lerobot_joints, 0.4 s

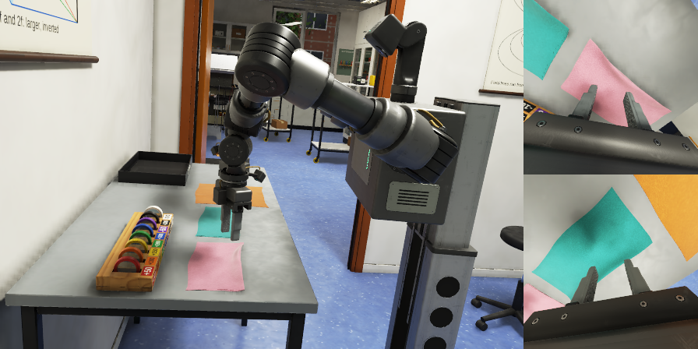R joints 114 16 -120 111 -61 14 28, 481 -135 69, -1 0 -100, -43 -90 1, 45. L joints 117 16 -126 116 -54 12 36, 464 147 68, 0 0 -100, -51 86 0, 45. Torso joints 688. Base. Camera 406 1113 464, -1 -97 -25, -100 -1 9
{"right_j1.pos": 113.5, "right_j2.pos": 15.9, "right_j3.pos": -120.2, "right_j4.pos": 110.9, "right_j5.pos": -60.7, "right_j6.pos": 13.5, "right_j7.pos": 27.6, "right_grip.pos": 41, "left_j1.pos": 117.5, "left_j2.pos": 16.4, "left_j3.pos": -125.9, "left_j4.pos": 116.3, "left_j5.pos": -54.3, "left_j6.pos": 12.4, "left_j7.pos": 36.2, "left_grip.pos": 41, "t1.pos": 687.9, "forward.pos": 0.0, "left.pos": 0.0, "turn_left.pos": 0.0}

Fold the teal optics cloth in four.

{"right_j1.pos": 113.6, "right_j2.pos": 11.6, "right_j3.pos": -121.6, "right_j4.pos": 107.3, "right_j5.pos": -58.4, "right_j6.pos": 14.6, "right_j7.pos": 12.9, "right_grip.pos": 41, "left_j1.pos": 117.2, "left_j2.pos": 19.9, "left_j3.pos": -127.3, "left_j4.pos": 116.3, "left_j5.pos": -54.9, "left_j6.pos": 11.6, "left_j7.pos": 16.9, "left_grip.pos": 41, "t1.pos": 688.0, "forward.pos": 0.0, "left.pos": 0.0, "turn_left.pos": 0.0}
